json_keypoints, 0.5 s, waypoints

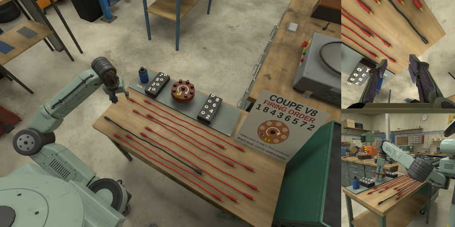R 609 275 159, 13 13 -98, -67 75 1, 54. Base. Camera 320 -214 851, 42 27 -86, 53 -85 -1
{"arm": {"points": [593.2, 259.5, 276.9, 633.4, 247.0, 158.6, 584.0, 302.3, 159.2]}, "base": [0.0, 0.0, 0.000]}

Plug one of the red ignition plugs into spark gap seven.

{"arm": {"points": [697.1, 198.4, 234.3, 724.9, 217.7, 116.9, 679.8, 228.3, 117.1]}, "base": [0.0, -0.3, 0.000]}
